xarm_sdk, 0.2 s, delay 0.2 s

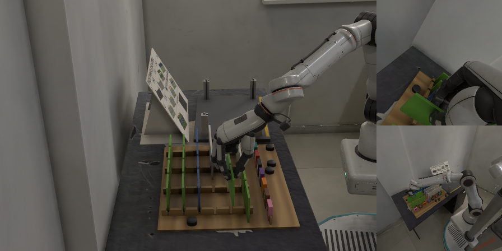R 570 465 153, 7 1 -100, 98 16 7, 0, tips 22 55 176, 34 76 178, 10 77 178, -14 57 86, -30 57 78. Base. Camera 462 1778 941, 16 -89 -43, -99 -16 -3
arm.set_servo_cartesian([570.3, 465.3, 153.0, 175.7, 0.3, 99.2])
arm.set_gripper_position(0)
arm.move_thumb(21.7, 55.5, 176.1)
arm.move_index(34.2, 76.5, 177.7)
arm.move_middle(10.1, 77.1, 177.9)
arm.move_ring(-13.6, 57.2, 86.5)
arm.move_little(-29.7, 57.2, 77.9)
base.move(0.0, 0.0, 0.0)

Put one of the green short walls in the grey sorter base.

arm.set_servo_cartesian([570.3, 464.9, 196.0, 175.9, 0.5, 99.2])
arm.move_thumb(24.4, 81.2, 165.8)
arm.move_index(31.2, 64.6, 173.0)
arm.move_middle(8.2, 63.7, 171.0)
arm.move_ring(-14.5, 58.8, 80.7)
arm.move_little(-29.9, 58.8, 73.5)
base.move(-0.1, 0.0, 0.0)
